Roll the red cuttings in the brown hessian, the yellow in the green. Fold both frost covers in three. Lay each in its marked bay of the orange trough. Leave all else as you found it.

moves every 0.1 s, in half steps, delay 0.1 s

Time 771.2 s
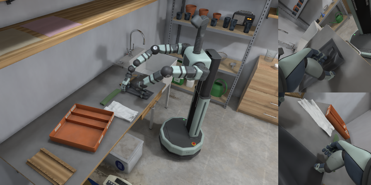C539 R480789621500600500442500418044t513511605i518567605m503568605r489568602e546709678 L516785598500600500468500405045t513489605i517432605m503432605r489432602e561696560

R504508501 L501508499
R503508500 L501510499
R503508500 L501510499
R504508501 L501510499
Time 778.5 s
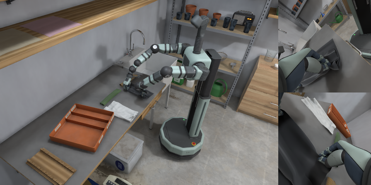C539 R482792625500600500442500419000t514532604i518543606m504541605r489538603e546708682 L517788600500600500468500405000t508464604i517462604m501456606r490462601e561697562

R504484504 L504484504
R506476506 L506478506
R508470506 L507472507
R508468506 L507468507
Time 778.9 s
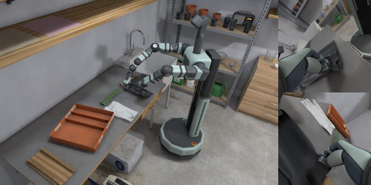C539 R483788626500600500442500419000t514532604i518543606m504541605r489538603e546706684 L518784601500600499468500405000t508464604i517462604m501456606r490462601e561695562

R507466507 L507468507
R508466509 L507468507
R508466509 L507468507
R507466507 L508470509
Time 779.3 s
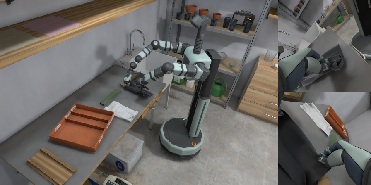C539 R484781627500600500442500419000t514532604i518543606m504541605r489538603e547700687 L519777602500600500468500405000t508464604i517462604m501456606r490462601e562689562

R507470507 L507470507
R506474506 L506476506
R504480504 L504482504
R504490501
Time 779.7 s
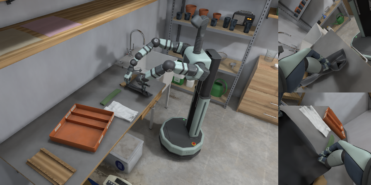C539 R484775629500600500442500419000t514532604i518543606m504541605r489538603e548695690 L520772604500600500468500405000t508464604i517462604m501456606r490462601e564684562

L503496500
hold
R503498500
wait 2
R504488501 L503490500
R504476501 L503478500
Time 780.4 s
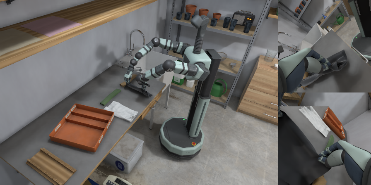C539 R484775629500600500442500419000t514532604i518543606m504541605r489538603e548695690 L520771604500600500468500405000t508464604i517462604m501456606r490462601e564684562

R504466501 L504466501
R506460503 L506458503
R507452504499498501500 L506454503501498501500
R507452504 L504452504
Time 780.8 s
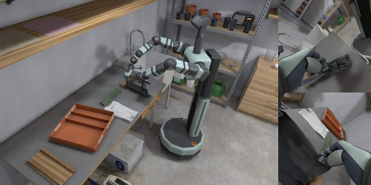C539 R485768629500600500442500419000t514532604i518543606m504541605r489538603e549690691 L520765604500600500468500405000t508464604i517462604m501456606r490462601e566679561

R507452504 L504452504
R504450504e504484504 L504452504
R506450506 L504452504
R504452507 L501452507
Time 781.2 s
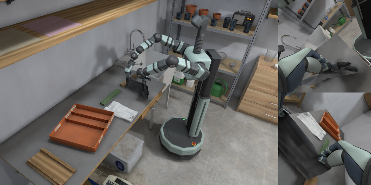C539 R485758630499600500443499418000t514532604i518543606m504541605r489538603e551685694 L521755605500600500469500405000t508464604i517462604m501456606r490462601e569673560

R500454508 L498454510
R494454511 L493454513
R490456515 L488456514
R487458518 L487458518
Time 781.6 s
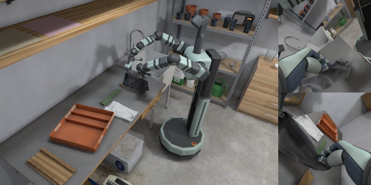C539 R485748632499600500442499418000t514532604i518543606m504541605r489538603e553680695 L520745607500600500469500405000t508464604i517462604m501456606r490462601e571669561

R486460520 L484462521
R484462521 L483464525
R483466525 L481468529
R481470529 L481472532501500501500
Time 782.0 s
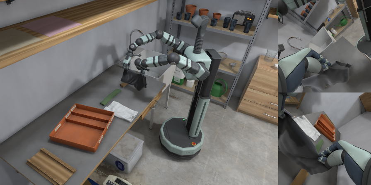C539 R481739636499600500442500418000t514532604i518543606m504541605r489538603e554677694 L516736612500600500469500405000t508464604i517462604m501456606r490462601e570670563

R481474532503502503500 L484476535503498503500
R483474531503502506500 L485476537503498506500
R484476532503502509500 L484478535504496507500
R484478535503504509500 L484480538506494509500
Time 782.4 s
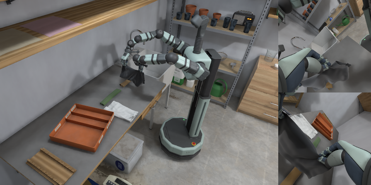C539 R476734643498600501442499419000t514532604i518543606m504541605r489538603e554675694 L511730619498600502469501405000t508464604i517462604m501456606r490462601e568672568

R484480535506504509500 L484482538506494509500
R484482535507504510500 L485484539507496510500
R484486535505504511500 L487486538507494510500
R485486537505506511500 L485488539508494511500
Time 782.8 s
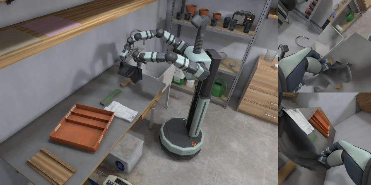C539 R471730651491599505440498420000t514532604i518543606m504541605r489538603e555673695 L507727628492599506473503404000t508464604i518462604m501456606r490462601e567673572

R487488538505506511500 L487488541508494511500
R485490537507504513500 L488490539508492511500
R485492537507504513500 L487492538508492511500
R485494534505504511500 L487494538508494511500
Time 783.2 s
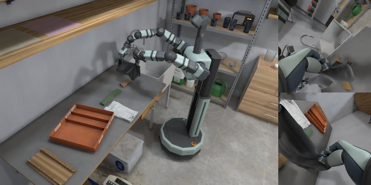C539 R467727660482598509437496422000t514532604i518543606m504541605r489538603e557672698 L503724637483598511478507403000t508464604i518462604m501456606r490462601e567673576

R487496532505504511500 L488496537508494511500
R487496532505504511500 L488498534507494510500
R491496525504504510500 L493498527506494509500
R495498518504504507500 L497498520504496507500
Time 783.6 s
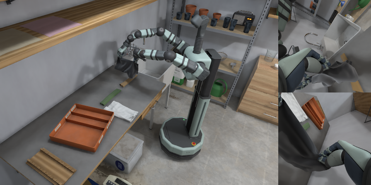C539 R462726668474595514435493424000t514532604i518543606m504541605r489538603e558672702 L499724647474595515482511402000t508464604i518462604m501456606r490462601e566674581

R500498508 L500498508
L503498500
hold
hold
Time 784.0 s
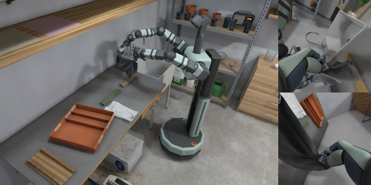C539 R461726670472595516434493425000t514532604i518543606m504541605r489538603e558672702 L498723649472595516483512402000t508464604i518462604m501456606r490462601e566675582

hold
hold
L506498497
R504498496 L506498494
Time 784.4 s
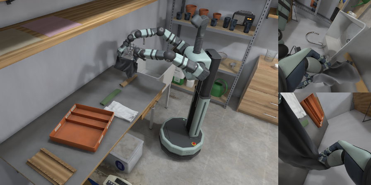C539 R461726670472595516434493425000t514532604i518543606m504541605r489538603e558672702 L498723649472595516483512402000t508464604i518462604m501456606r490462601e566674581

hold
hold
hold
hold
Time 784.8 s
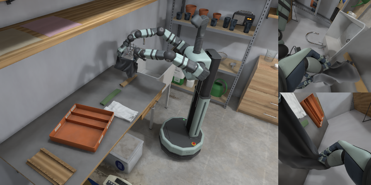C539 R461726670472595516434493425000t514532604i518543606m504541605r489538603e558672702 L498723648472595516483512402000t508464604i518462604m501456606r490462601e567674581

hold
hold
hold
hold
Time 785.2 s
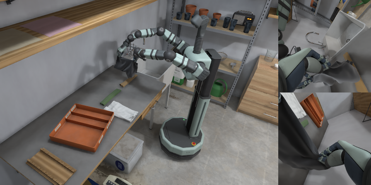C539 R461726670472595516434493425000t514532604i518543606m504541605r489538603e558672702 L498723648472595516483512402000t508464604i518462604m501456606r490462601e567674581

hold
hold
hold
R504494499 L504494499
R506470497 L504470499
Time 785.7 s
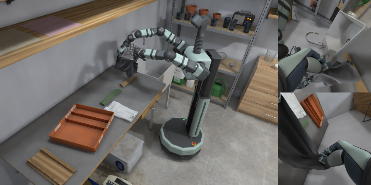C539 R461726670472595516434493425000t514532604i518543606m504541605r489538603e558672702 L498723649472595516483512402000t508464604i518462604m501456606r490462601e567674581

R506442497 L503444497
R506428497 L503430497
R503438492 L502440493
R486496469 L488496470
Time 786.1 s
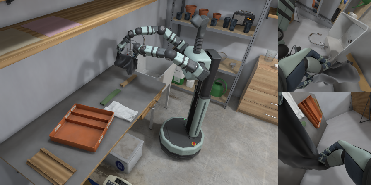C539 R461715670472595516434493425000t514532604i518543606m504541605r489538603e559669700 L498712649472595516483512402000t508464604i518462604m501456606r490462601e568672582

R478552457e465548461 L479552456
R510544516 L510544513
R547494580 L547494577
R540424556 L539424554
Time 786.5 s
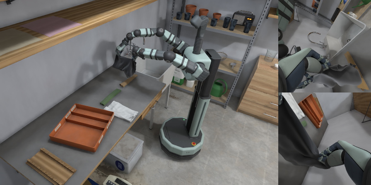C539 R460721669473595517434494425000t514533604i518543606m504541605r489538603e557672698 L497718647473595517483513402000t508464604i518462604m501456606r490462601e567674581

R503398486 L500398486
R469484425 L467486426
R459592417 L462594420
R497588506 L500586503
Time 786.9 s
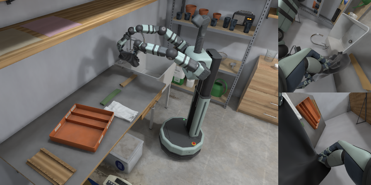C539 R461712666472595516434493425000t514533604i518543606m504541605r489538603e558668694 L497709645471594516483511402000t508464604i518462604m501456606r490462601e568672582

R545512590 L548510587
R547424571 L546426570
R513390496 L510392496
R481466437 L477470439
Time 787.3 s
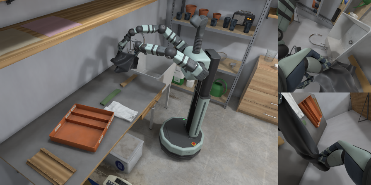C539 R464711676471595515434492425000t514533604i518543606m504541605r489538603e562667704 L501708655471595516482511402000t508464604i518462604m501456606r490462601e569670584

R467570426 L466572427
R478564471 L481562471
R507490524 L508488526
R526454541 L528458540
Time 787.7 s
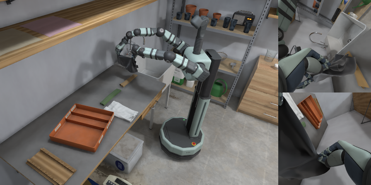C539 R458716665473595517434494425000t514533604i518543606m504541605r489538603e557671695 L495713644473595517483513402000t508464604i518462604m501456606r490462601e567674581

R529470524 L529472522
hold
hold
hold
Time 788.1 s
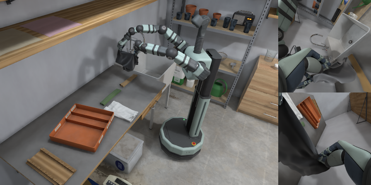C539 R462711670472595516434493425000t514533604i518543606m504541605r489538603e560667698 L499708649472595516483512402000t508464604i518462604m501456606r490462601e568672583

hold
hold
hold
hold
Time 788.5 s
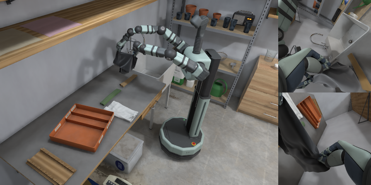C539 R461712670472595516434493425000t514533604i518543606m504541605r489538603e560667698 L498709648472595516483512402000t508464604i518462604m501456606r490462601e568672583

hold
hold
hold
R503500497 L503500497
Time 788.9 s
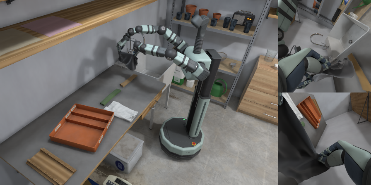C539 R461712670472595516434493425000t514533604i518543606m504541605r489538603e560667698 L498709648472595516483512402000t508464604i518462604m501456606r490462601e568672583

R503500497 L503500497
R503498497
hold
hold
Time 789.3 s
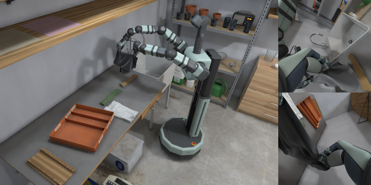C539 R461712670472595516434493425000t514533604i518543606m504541605r489538603e559668697 L498709648472595516483512402000t508464604i518462604m501456606r490462601e568672583

hold
hold
hold
hold
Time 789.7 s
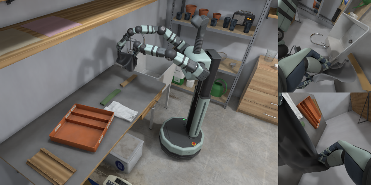C539 R461712669472595516434493425000t514533604i518543606m504541605r489538603e559668697 L498709648472595516483512402000t508464604i518462604m501456606r490462601e568672583

hold
hold
hold
hold
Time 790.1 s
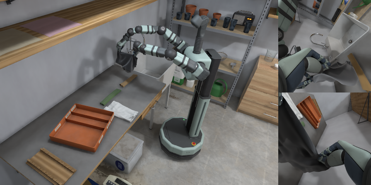C539 R461712669472595516434493425000t514533604i518543606m504541605r489538603e559668697 L498709648472595516483512402000t508464604i518462604m501456606r490462601e568672583

hold
hold
hold
hold
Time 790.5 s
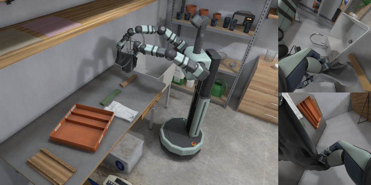C539 R461712669472595516434493425000t514533604i518543606m504541605r489538603e559668697 L498709648472595516483512402000t508464604i518462604m501456606r490462601e568672583

hold
hold
hold
hold
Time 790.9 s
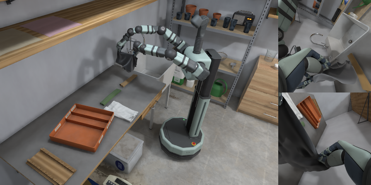C539 R461712669472595516434493425000t514533604i518543606m504541605r489538603e559668697 L498709648472595516483512402000t508464604i518462604m501456606r490462601e568672583

hold
hold
hold
hold
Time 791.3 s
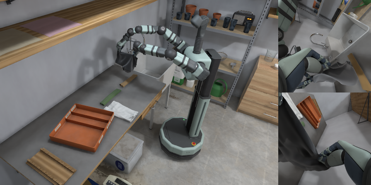C539 R461712669472595516434493425000t514533604i518543606m504541605r489538603e559668697 L498709648472595516483512402000t508464604i518462604m501456606r490462601e568672583

hold
hold
hold
hold
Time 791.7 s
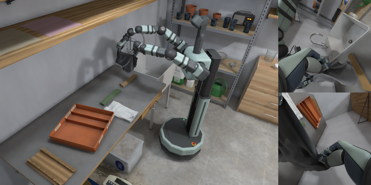C539 R461712669472595516434493425000t514533604i518543606m504541605r489538603e559668697 L498709648472595516483512402000t508464604i518462604m501456606r490462601e568672583

hold
hold
hold
hold
hold
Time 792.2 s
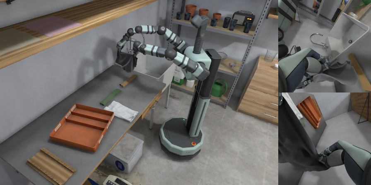C539 R461712669472595516434493425000t514533604i518543606m504541605r489538603e559668697 L498709648472595516483512402000t508464604i518462604m501456606r490462601e568672583

hold
hold
R516498499499498499500 L516498499499500499500
R528498500497498497500 L528498498497502497500
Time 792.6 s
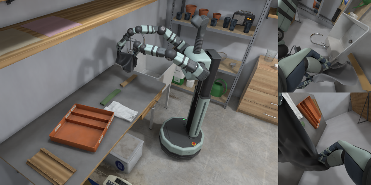C539 R461712669472595516434493425000t514533604i518543606m504541605r489538603e559668697 L498709648472595516483512402000t508464604i518462604m501456606r490462601e568672583

R541498502497498494500 L541498499496504496500
R549498502497498494500 L548498501496504493500e512478483
R554500501496496493500 L552500499496504493500e513478482
R554502501496496490500 L557502498494504491500
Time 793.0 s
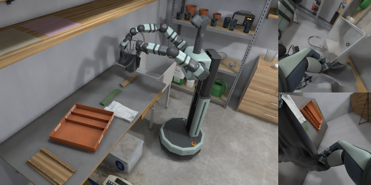C539 R470712670475596513436494424000t514533604i518543606m504541605r489538603e564664704 L506709649477596514481510402000t508464604i518462604m501456606r490462601e571667580

R554504501496498490500 L554504498494506491500
R555504499496498490500 L554502498494506491500
R555504499496496490500 L554504498494504491500
R555506499496496490500 L555506497494504491500
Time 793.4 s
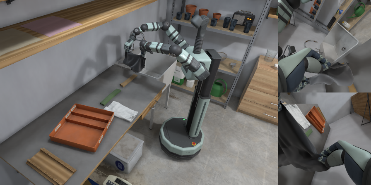C539 R483713671483598509437496422000t514533604i518543606m504541605r489538603e571662713 L519710649484598510477506403000t508464604i518462604m501456606r490462601e576660577

R555508499496496490500 L555506497494506491500
R555510497496496490500 L554508495494506491500
R554510495496496490500 L552512494494506491500
R551512495497496491500 L552512494494506491500
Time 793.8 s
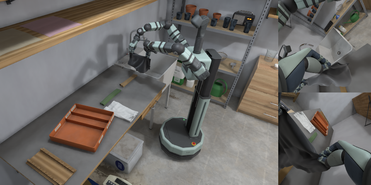C539 R494716670490599505439498421000t514533604i518543606m504541605r489538603e576662720 L530713649490599507473504404000t508464604i518462604m501456606r490462601e579656575

R551516495496496493500 L552514494494504491500
R550520494494496491500 L551518492494504491500
R548522492496496490500 L548522492494506491500
R544526494497498491500 L544526491494506491500
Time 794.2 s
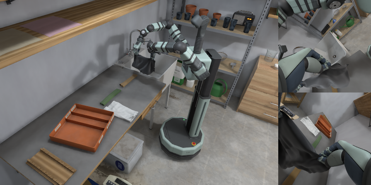C539 R504719669495600502441499419000t514533604i518543606m504541605r489538603e579663725 L540716648496600503471502404000t508464604i517462604m501456606r490462601e581654574

R535530493497498494500 L536528491
R526532492499498496500e496520515 L527532491497502497500t510466479
R516536490 L516536490
R504542490 L507542490
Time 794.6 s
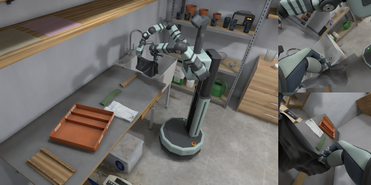C539 R510726668499600500442500418000t514533604i518543606m504541605r489538603e581666729 L546723646499600500468500405000t508463603i517462604m501456606r490462601e582653574

R496546487 L499546487
R495548483 L496548484r500502499e477524497
R493548482 L495550483
R493544482 L493544482
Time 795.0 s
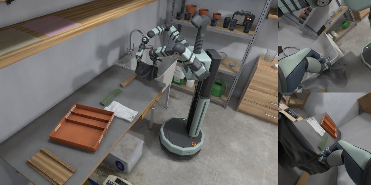C539 R509737666500600500442500418000t514533604i518543606m504541605r489538603e577669729 L546734644500600500468500405000t508463603i517462604m501455606r490463601e579656574

R497526489 L497526489
R501508496 L503508494
hold
hold
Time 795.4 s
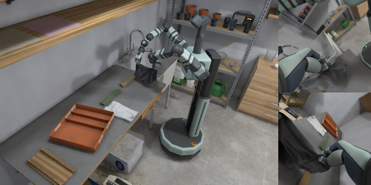C539 R508742664500600500442500418000t514533604i518543606m504541605r489538603e574671727 L544739642500600500468500405000t508463603i517462604m501455606r490463601e577658574

hold
hold
R501496499 L501498499
L501498501
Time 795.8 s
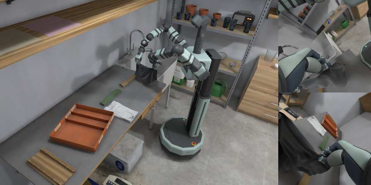C539 R508742664500600500442500418000t514533604i518543606m504541605r489538603e574672727 L544739642500600500468500405000t508463603i517462604m501455606r490463601e577658573

hold
hold
L503498497
hold
